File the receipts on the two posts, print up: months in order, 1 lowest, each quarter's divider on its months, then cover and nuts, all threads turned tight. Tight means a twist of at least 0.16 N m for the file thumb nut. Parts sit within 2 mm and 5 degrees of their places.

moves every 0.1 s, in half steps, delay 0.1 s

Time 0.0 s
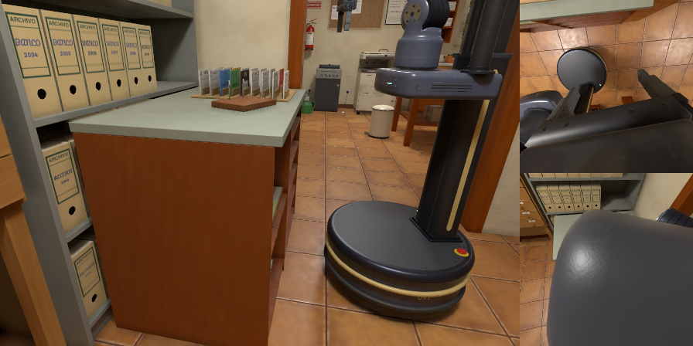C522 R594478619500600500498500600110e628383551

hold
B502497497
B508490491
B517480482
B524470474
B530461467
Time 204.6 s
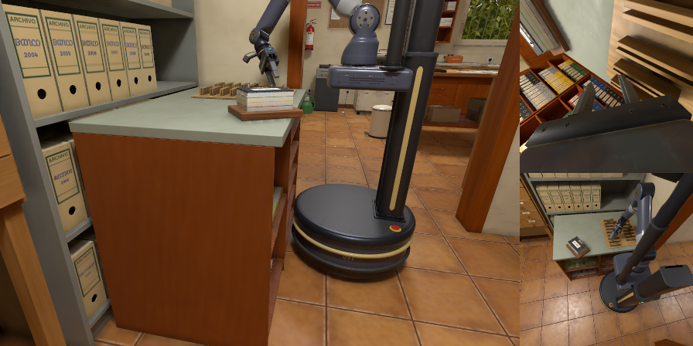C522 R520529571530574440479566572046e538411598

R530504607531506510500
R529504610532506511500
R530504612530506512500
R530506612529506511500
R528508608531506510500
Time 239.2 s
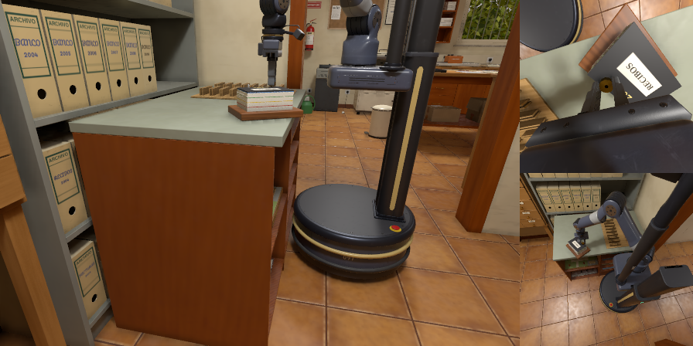C522 R514526498500600500474500403023e558407540

R501498502500606500500
R501498502498608501500
R501498502498608501500
R501498502500606500500
R501498502500608500500
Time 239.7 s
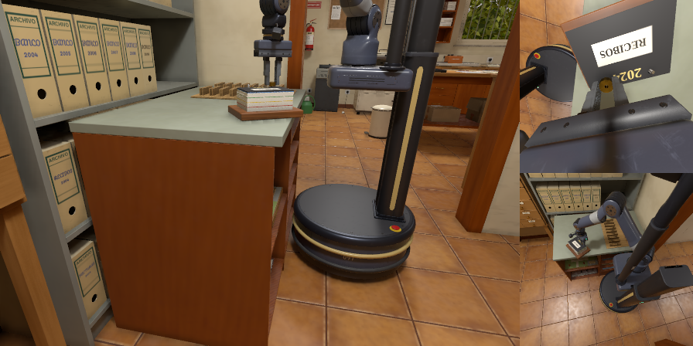C522 R514526498500600500402500482023e558407540

R501498502500606500500
R501498502500606500500
R503498501498608501500
R503498501498608501500
R503498501500606500500
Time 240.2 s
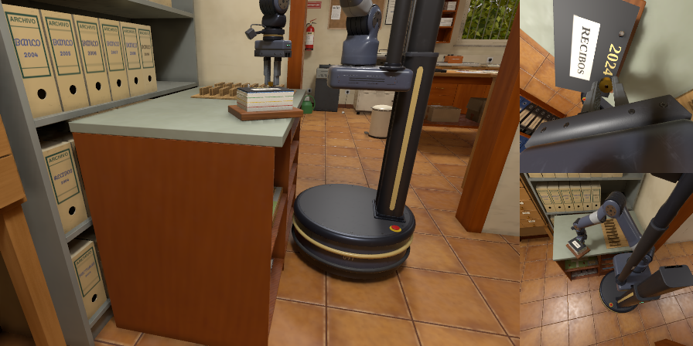C522 R514526498500600500427500568023e558407540

R501498502500606500500
R503498501500608500500
R503498501500608500500
R503498501498608501500
R503498501500608500500
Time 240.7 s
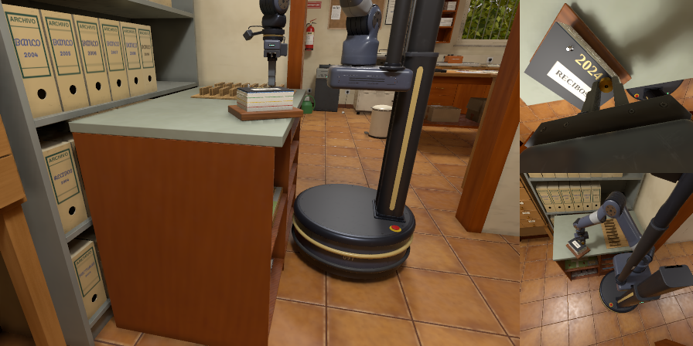C522 R514526498500600501529500596023e558407540

R503498501500606500500
R503498501498606501500
R503498501498608501500
R503498501498608501500
R503498501498608501500
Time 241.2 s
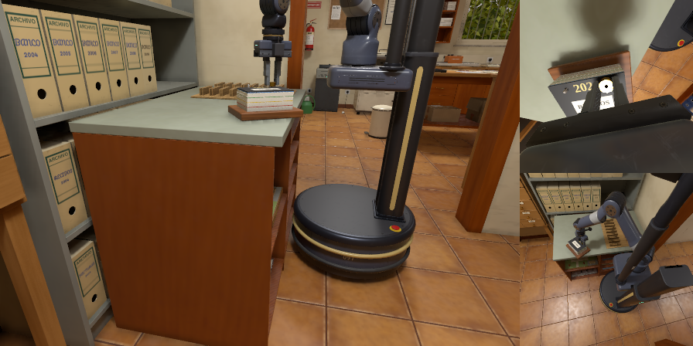C522 R514526498500600501594500535023e558407540

R503498501500608500500
R503498501500600500512
R503498501498562501500
hold
R501498502500504500500
